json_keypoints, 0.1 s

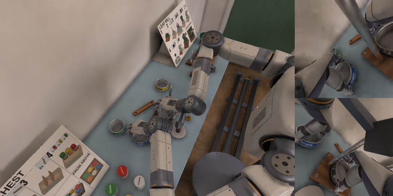R 498 50 898, 17 -14 -98, 98 0 18, 92, tips 15 -7 125, 21 100 125, 4 101 125, -13 100 122, -28 100 104. L 544 210 877, 2 13 -99, -98 17 0, 92, tips 15 7 124, 21 -100 126, 4 -100 125, -12 -101 122, -28 -100 104. Base. Camera 311 505 1657, 33 -52 -79, -87 -50 -3
{"right": {"points": [476.9, 66.8, 1014.7, 442.5, 50.2, 887.8, 553.1, 50.6, 907.5], "thumb": [15.2, -6.8, 124.6], "index": [21.4, 100.2, 125.5], "middle": [4.5, 100.9, 125.0], "ring": [-12.5, 100.4, 121.8], "little": [-27.6, 100.3, 104.5]}, "left": {"points": [541.7, 194.6, 996.1, 488.7, 219.4, 877.3, 599.1, 199.9, 876.9], "thumb": [15.3, 6.7, 124.2], "index": [21.0, -100.2, 125.5], "middle": [4.1, -100.5, 125.3], "ring": [-12.5, -100.9, 121.6], "little": [-28.1, -100.5, 104.3]}, "base": [0.0, 0.0, 0.000]}

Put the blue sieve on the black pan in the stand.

{"right": {"points": [477.0, 66.8, 1014.7, 442.9, 50.2, 887.9, 552.9, 50.6, 907.5], "thumb": [15.3, -6.3, 124.6], "index": [21.3, 100.4, 125.5], "middle": [4.5, 101.7, 125.0], "ring": [-12.5, 100.2, 121.7], "little": [-27.6, 99.8, 104.2]}, "left": {"points": [541.7, 194.6, 996.5, 494.2, 218.4, 877.6, 593.6, 200.9, 877.3], "thumb": [15.3, -1.8, 124.2], "index": [21.0, -92.7, 125.5], "middle": [4.1, -92.5, 125.3], "ring": [-12.5, -92.9, 121.6], "little": [-28.1, -98.5, 105.3]}, "base": [0.0, -0.1, 0.000]}
